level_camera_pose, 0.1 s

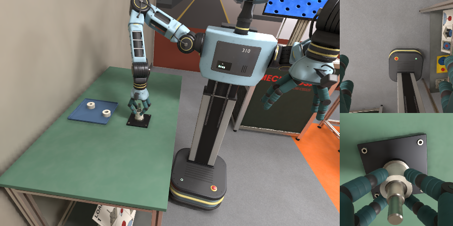R -102 563 797, -1 100 -1, 97 1 -24, 18, tips 19 -17 130, 19 17 130, -19 16 130, -19 -17 131. L 351 247 423, 0 100 0, -97 0 24, 112, tips 19 66 131, 19 -66 131, -19 -66 131, -19 66 131. Base. Camera 627, 6 58 82, 100 -10 0
R474641449499600499597501476018t500500500i500500500m500500500r500500500 L588562356500600500403500524112t500500500i500500500m500500500r500500500 B500500500

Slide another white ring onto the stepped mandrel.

R474640449499600500597500476022t500497500i500503500m500503500r500497500
